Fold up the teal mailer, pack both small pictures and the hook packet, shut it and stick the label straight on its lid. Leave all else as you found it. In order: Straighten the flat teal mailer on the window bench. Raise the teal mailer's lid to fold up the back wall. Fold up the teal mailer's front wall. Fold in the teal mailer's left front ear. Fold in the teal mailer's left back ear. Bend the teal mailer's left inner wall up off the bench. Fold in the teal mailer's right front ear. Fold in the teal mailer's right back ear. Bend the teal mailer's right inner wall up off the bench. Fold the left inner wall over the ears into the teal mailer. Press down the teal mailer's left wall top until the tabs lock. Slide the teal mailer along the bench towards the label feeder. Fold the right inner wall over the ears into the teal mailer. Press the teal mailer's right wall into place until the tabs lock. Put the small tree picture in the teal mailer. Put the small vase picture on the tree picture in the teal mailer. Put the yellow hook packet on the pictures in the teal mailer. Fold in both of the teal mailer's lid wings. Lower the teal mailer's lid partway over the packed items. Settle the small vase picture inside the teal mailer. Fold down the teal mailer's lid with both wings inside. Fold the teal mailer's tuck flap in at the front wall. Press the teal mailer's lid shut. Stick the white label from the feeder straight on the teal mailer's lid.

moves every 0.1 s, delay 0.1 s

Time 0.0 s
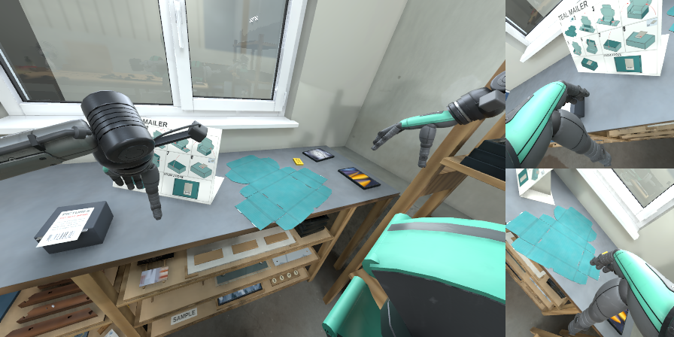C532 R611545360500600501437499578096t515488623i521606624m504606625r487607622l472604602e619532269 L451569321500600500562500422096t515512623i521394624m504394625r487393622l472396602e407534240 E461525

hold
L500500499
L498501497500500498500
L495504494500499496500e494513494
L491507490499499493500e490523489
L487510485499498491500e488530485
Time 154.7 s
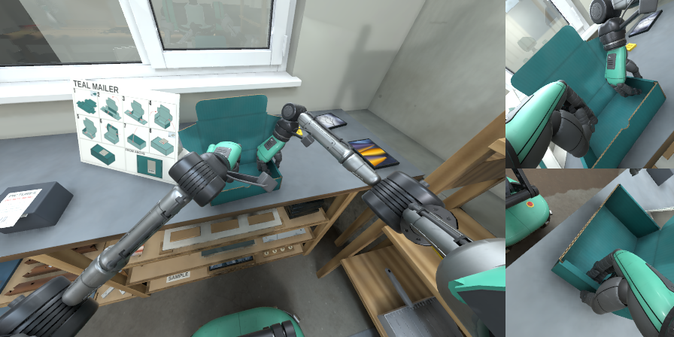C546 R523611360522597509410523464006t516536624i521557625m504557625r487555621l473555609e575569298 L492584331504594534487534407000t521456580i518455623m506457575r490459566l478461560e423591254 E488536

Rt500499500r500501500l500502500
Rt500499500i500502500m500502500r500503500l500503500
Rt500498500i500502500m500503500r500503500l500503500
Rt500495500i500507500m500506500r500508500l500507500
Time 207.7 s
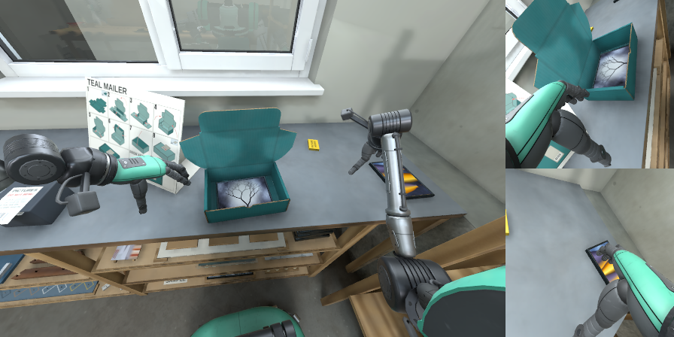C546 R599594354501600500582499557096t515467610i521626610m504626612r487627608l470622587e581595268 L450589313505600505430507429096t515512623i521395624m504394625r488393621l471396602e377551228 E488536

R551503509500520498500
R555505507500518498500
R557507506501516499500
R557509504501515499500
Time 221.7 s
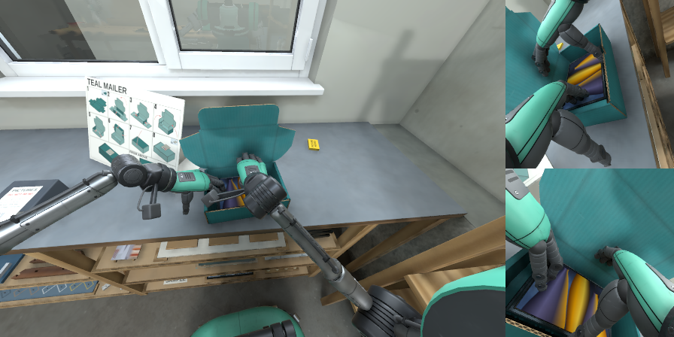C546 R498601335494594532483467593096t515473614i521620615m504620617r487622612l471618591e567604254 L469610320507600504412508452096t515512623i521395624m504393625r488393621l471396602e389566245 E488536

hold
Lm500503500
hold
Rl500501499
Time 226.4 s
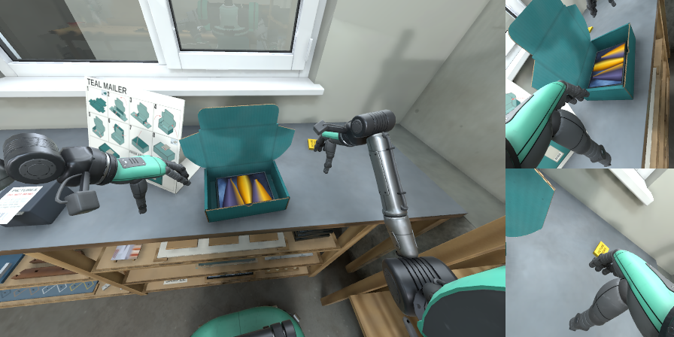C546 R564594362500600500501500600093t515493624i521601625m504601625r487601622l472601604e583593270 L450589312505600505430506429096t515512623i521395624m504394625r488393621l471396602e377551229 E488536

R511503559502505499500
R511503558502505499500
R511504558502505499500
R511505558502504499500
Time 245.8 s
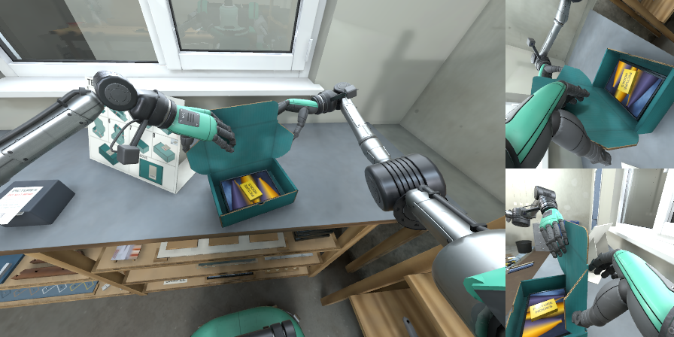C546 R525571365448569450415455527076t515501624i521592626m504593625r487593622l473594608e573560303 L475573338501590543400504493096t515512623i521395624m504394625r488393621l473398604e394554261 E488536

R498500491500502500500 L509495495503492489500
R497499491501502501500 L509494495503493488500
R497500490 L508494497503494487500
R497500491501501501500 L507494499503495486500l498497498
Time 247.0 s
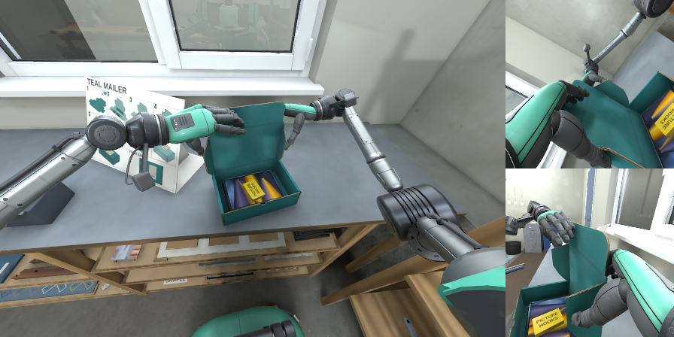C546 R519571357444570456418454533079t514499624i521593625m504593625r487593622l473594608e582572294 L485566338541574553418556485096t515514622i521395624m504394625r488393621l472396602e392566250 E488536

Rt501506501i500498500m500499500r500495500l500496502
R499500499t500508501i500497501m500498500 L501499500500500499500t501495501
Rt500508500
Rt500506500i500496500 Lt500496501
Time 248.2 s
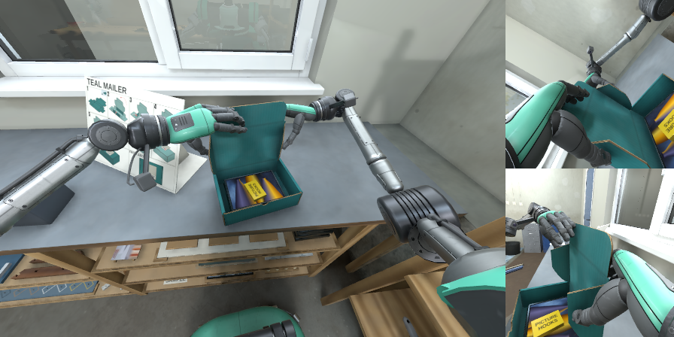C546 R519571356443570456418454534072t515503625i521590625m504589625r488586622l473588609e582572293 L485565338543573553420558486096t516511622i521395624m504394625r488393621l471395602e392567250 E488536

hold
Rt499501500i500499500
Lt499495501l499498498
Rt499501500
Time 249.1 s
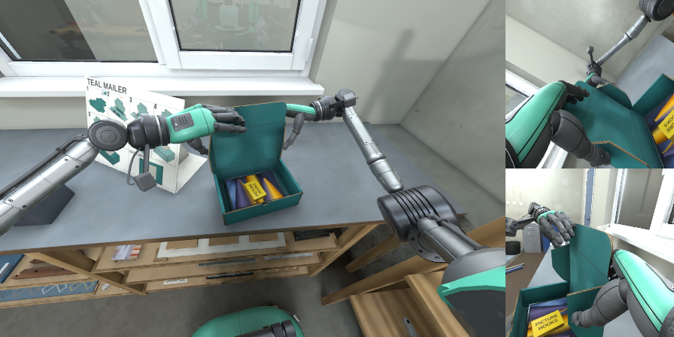C546 R519571356443570456418454534075t515501624i521591625m504590625r488586622l473588609e582572293 L485565338543573554420558486096t515511622i521395624m504394625r488393621l472394601e392567250 E488536

hold
hold
Ll498497497
hold
Lt500496501
hold
hold
Ll499497497
hold
hold
Ll498497497
Ll498497497
Ll498497497
Lt501496501l498497497
Ll498497497
Ll498496497
hold
hold
Ll498497497
hold
Ll498497497
Ll498497497
Ll498497497
Ll498498498
Ll498498498
Ll499498498
Ll499497497
Ll499497497
Ll498497497
Ll498497497
Ll498497497
Ll498498497
hold
hold
hold
hold
hold
Lt500496501
hold
hold
hold
hold
hold
hold
hold
hold
Ll498498498
Ll498498498
Ll499498498
Ll499497497
Ll499497497
Ll498497497
Ll498497497
Ll498497497
Ll498497497
Ll498498497
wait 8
Ll499498497
Ll499498497
Ll499498497
Ll498497497
Ll498497497
Ll498497497
Ll498498497
Ll498498497
Ll498498497
Ll498498497
Ll498498497
Ll499497497
Ll499497497
Ll499497497
Ll498498497
Ll498498497
Ll498498497
Ll498498497
Ll498498497
Ll498498497
Ll498497497
Ll498497497
Ll498497497
Ll499498497
Ll499498497
hold
Ll498498497
L502500499500498500500l498498497
L502501498500495500500l498498497
L503501497499492500500l498498497
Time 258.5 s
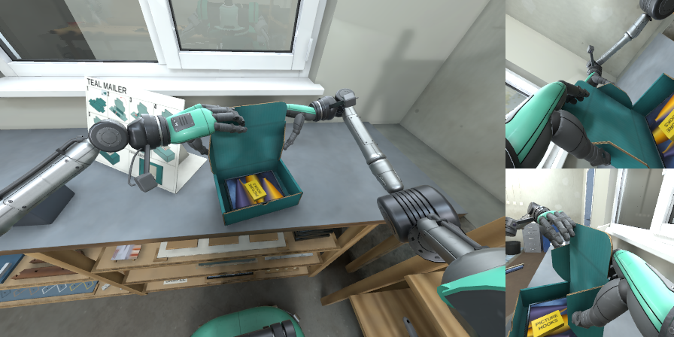C546 R519571356443570456418454534075t515501624i521591625m504590625r488586622l473588609e582572293 L485565338542573554420558484096t515511623i521395624m504394625r488393621l472394601e392567250 E488536

L503501497499491500500l498498497
L506501497499491500500t502497501l498498497e499500499
L509501498500491499500e504504502
L512500500500492499500t504497501l498498498e508508505
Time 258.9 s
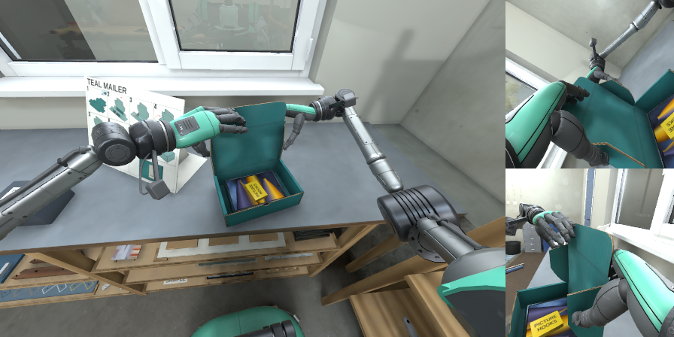C546 R519571356444570456418454533075t515501624i521591625m504590625r488586622l473588609e582572293 L487566337535573559422558475096t512511622i521395624m504394625r488393621l472393601e391567249 E488536

L514500502500494499500l498498498e512510508
Rt501501500i500502500m500502500r500507500l500507498 L512500503t506497501l497498498
L507500502499499500500l497498498
Rm500502500 Lt505497501l497498497
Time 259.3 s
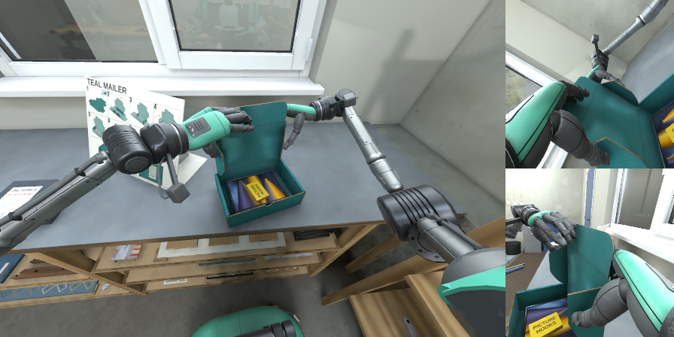C546 R519571356443570456418454533076t515500624i521592625m504591625r487589622l473591608e582572293 L491565338532572562425559470096t514511623i521395624m504394625r488393621l472394601e394570251 E488536

L501501501t504497501
Rt501502501l500499500
hold
Rl499500500 Ll498500500
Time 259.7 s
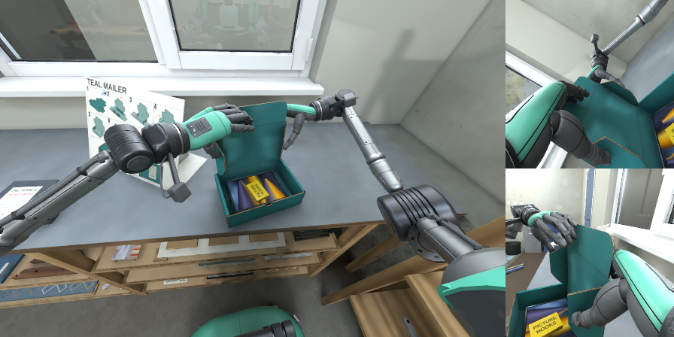C546 R519571356443570456418454533077t515500624i521593625m504592625r487592622l473593607e582572293 L491566338531573561425558469096t516511623i521395624m504394625r488393621l471393598e395570251 E488536

Ll498500501
Rt500503500l500501500 Ll498501502
hold
Ll498502502
hold
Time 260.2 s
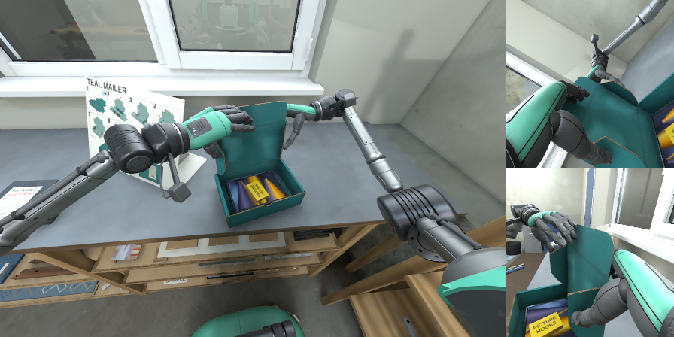C546 R519571356443570456418454533077t515501624i521593625m504592625r487592622l473595607e582572294 L491565338531572561425558470096t516511623i521395624m504394625r488393621l471393600e395570251 E488536

Ll498503502
Rt501503501
Lt502498500l498503502
Ll499504502
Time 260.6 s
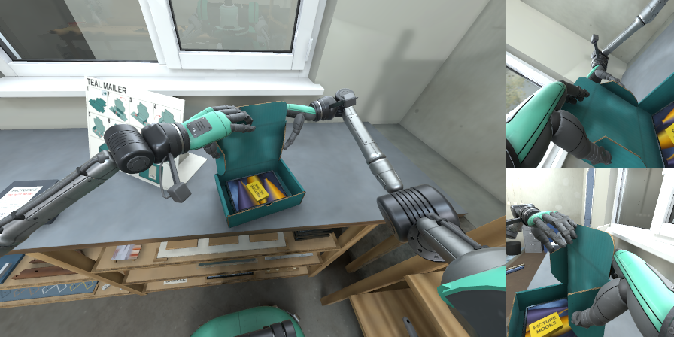C546 R519571356443570456418454534077t515501625i521593625m504592625r487592622l473594607e582572294 L491565338532572562425559470096t516510623i521395624m504394625r488393621l471394600e395570251 E488536

Rt501503500
Ll499504502
Rt500503500 Lt501497501l499504502
Ll499504502
Ll499505503
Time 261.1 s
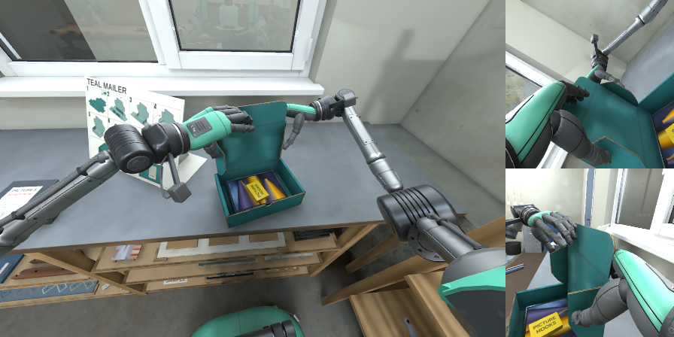C546 R519571356443570456418454533076t515501624i521593625m504592625r487592622l473594607e582572294 L491565338532572561425559470096t516511623i521395624m504394625r488393621l471396602e395570251 E488536

Ll499506503
hold
Rt500503500 Ll499506503
Lt501497500l499506503
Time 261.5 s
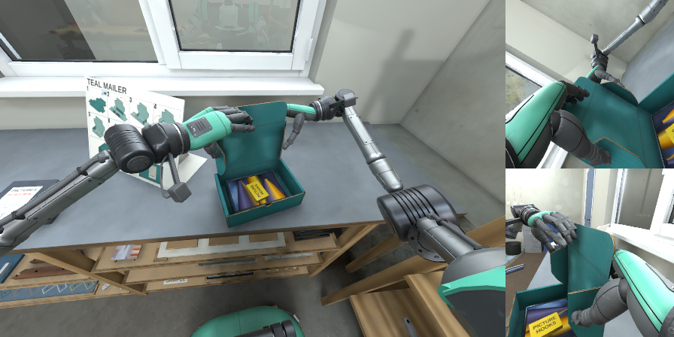C546 R519571356443570456418454534076t515501625i521593625m504592625r487592622l473594607e582572294 L491565338532572561425558470096t516511623i521395624m504394625r488393621l472400604e395570251 E488536

Ll499507503
Ll498506502
Lt502497501l498505502
Ll499503501
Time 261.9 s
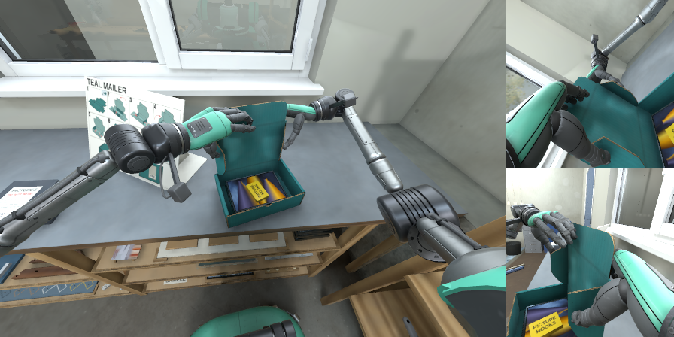C546 R519571356443570456418454534076t515501624i521593625m504592625r487592622l473594607e582572294 L491565338532572561425558470096t515510622i521395624m504394625r488393621l473406606e395570251 E488536

Rt499503500 Lt502497501
hold
Ll499501500
Ll500501500
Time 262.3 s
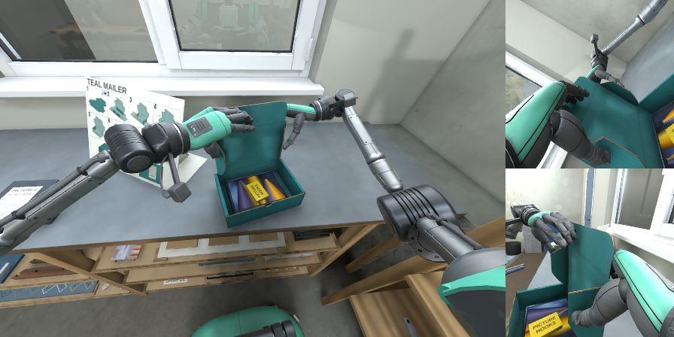C546 R519571356443569456418454534076t515502624i521593625m504592625r487592622l473594607e582572294 L491565338531572561425558470096t515510623i521395624m504394625r488393621l474407607e395570251 E488536

Rt499502500
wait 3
Rt499503501
hold
hold
Ll499500500
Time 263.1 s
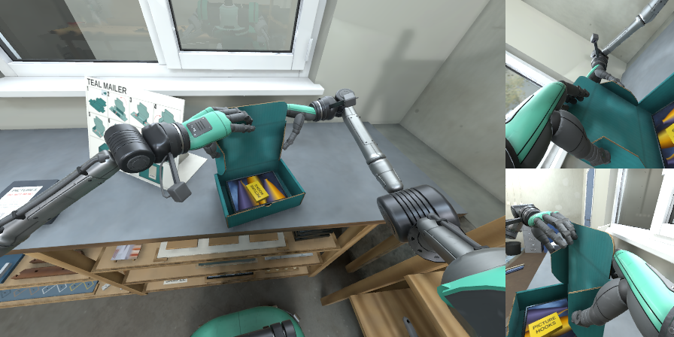C546 R519571356443570456418454534076t515502625i521593625m504592625r487592622l473594607e582572293 L491566338531573561425558469096t516509623i521395624m504394625r488393621l475407606e395570251 E488536

Rt499502500
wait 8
Rt499501500
hold
hold
hold
hold
hold
R507500503 L494499494499504498500
R514500506500498500500t499502499 L486498487499508496500
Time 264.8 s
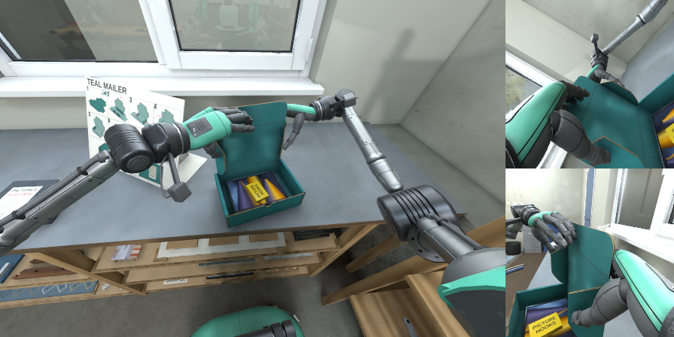C546 R519571356443570456418454533076t515501625i521593625m504592625r487592622l473594607e582572293 L491566338532573561425558470096t516509623i521395624m504394625r488393621l475407606e395570251 E488536

R518499508 L481497484499510494500l500496499
R517499508501497500500 L481497485498510494500t500492503i500503501m500503500r500503500l498500501
R518499508501497500500 L480497489497512495500t499494502i500508501m500509500r500509500l498500501e490496485
R517499508500497500500t500499501 L478497493495515495500t499496501i500512501m500512500r500512500e500510489
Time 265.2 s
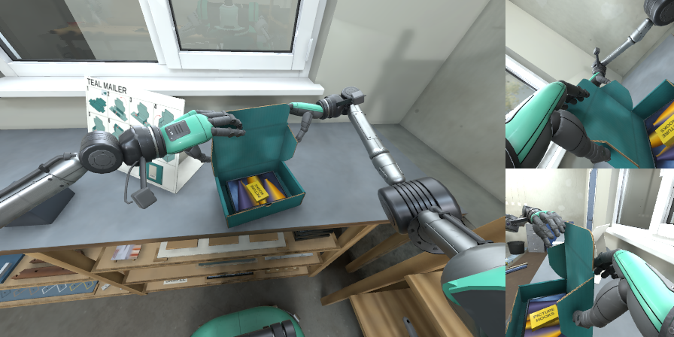C546 R526571360445570454417454530075t514503624i521593625m504592625r487592622l473594607e582569296 L484565331545571554426563479094t516505624i521397625m504396625r488395621l473405606e387563244 E488536

R511500505t501498501 L476498495493515494500t499497500i500499500m500499500r500504500l499496499
R504499502 L474498496491513492500t500491501i500499500m500498501r500501500l500497499
L475500498488506492500t500484500i500502500m500500501r500501500l500499500
L478502501485500492500t500485500i500507501m500504500r500502500
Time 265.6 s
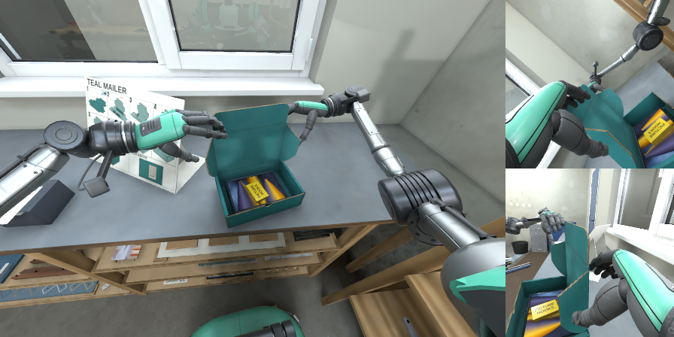C546 R530571361445569453416454529077t515501625i521593625m504592625r487592622l473594607e580565298 L475564329560571537428568486082t515498625i521401626m504400626r488403621l472403606e387567240 E488536

L482504503483495493500
L484504505483493494500t499510499i501495498m500500499r500502500
L487504506484492495500i500497498m500504499r500503500l500502501
L489504507484493495500t500511499i500499499m500504500
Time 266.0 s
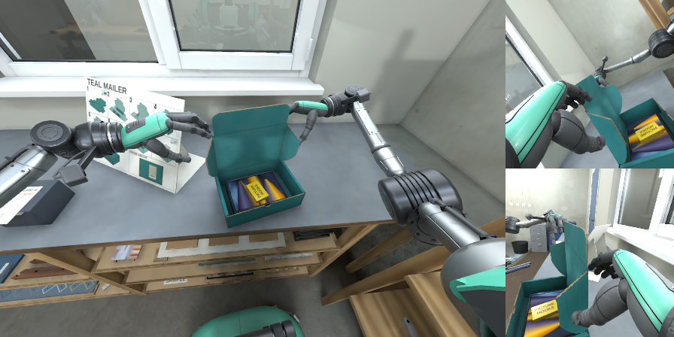C546 R530571361446569453416454529077t515501625i521593625m504592625r487592622l473594607e580565298 L468565330565572525437569465072t515492625i521405626m504403625r488405621l472404606e386567238 E488536

L492504507483493496500i500504499e496490502
L493505508483494496500i500503500e497490505
L495505509483494496500
L497506510483495496500
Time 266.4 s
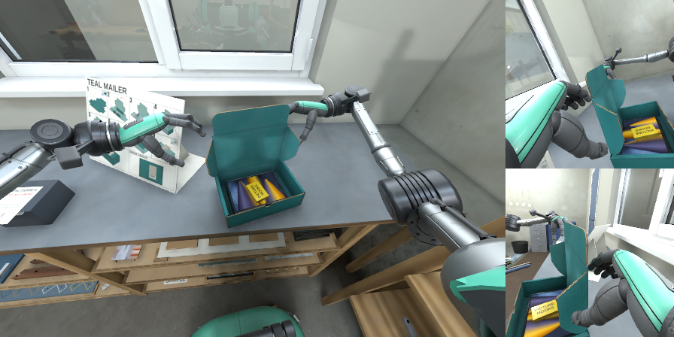C546 R530571361446570453416454529077t515501625i521593625m504592625r487592622l473594607e580565298 L464568333567573514445562444076t515499624i521407625m504407625r488407621l472405607e385563239 E488536

L501505511483495496500
L507506512483495496500
L521508514487496497500
L533508515492497499500
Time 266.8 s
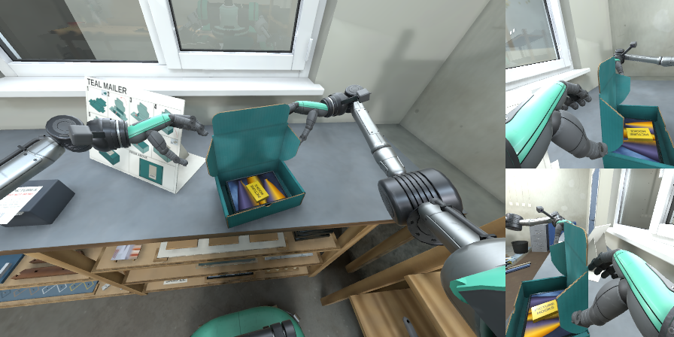C546 R530571361446570453416454529077t515501625i521593625m504592625r487592622l473594607e581565298 L466570337571570501453549426076t515499624i521407625m504407625r488407621l472405607e386562243 E488536

L527506510
hold
L501500500
hold
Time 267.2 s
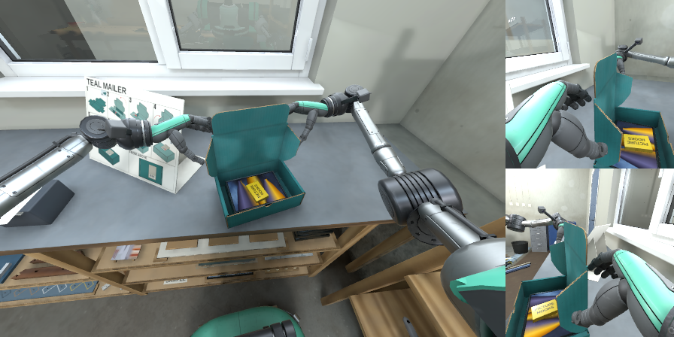C546 R530571361446569453416454529077t515501625i521593625m504592625r487592622l473594607e580565298 L474572340571570499454545423076t515499624i521407625m504407625r488407621l472405607e390563250 E488536

R499500499 L502499500
R493501495501500500500 L510500501e502498505
R485501491 L520500503501500500500e505498510
R481500488502500501500 L525501504502500500500
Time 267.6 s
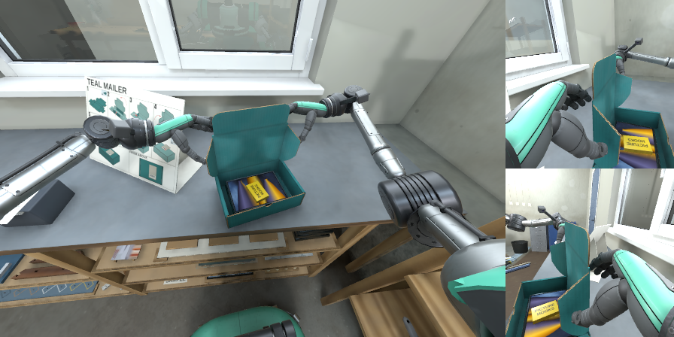C546 R528571360446570453416454529077t515501625i521593625m504592625r487592622l473594607e581566298 L477572340571570499454545424076t515499624i521407625m504407625r488407621l472405607e390563250 E488536

R481499488 L524501504502501500500
R485500493501502501500t500501500 L512501505501502501500
R489500498500504501500 L499501507500503500500t500497501
R492500501500506500500t501503500 L491500509500504500500
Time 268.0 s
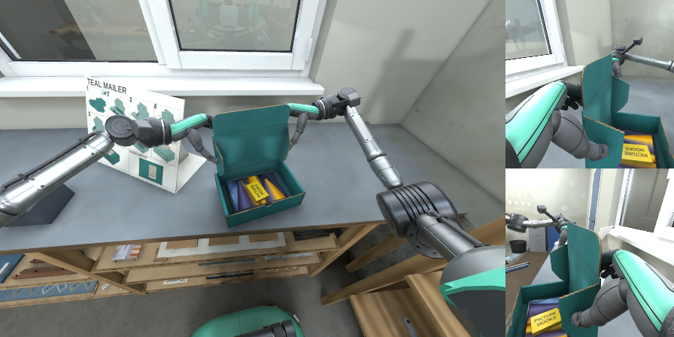C546 R521571357445570456417453529078t514499624i521593625m504592625r487592622l473594607e581571295 L484573342570571499452546425079t516501624i521407625m504407625r488407621l472405607e393563255 E488536

R493500501500505500500 L491500508500505500500t499496501
R495500500500503500500 L494499505t499495501
Rt501503500 Lt499495500
Rt501503501
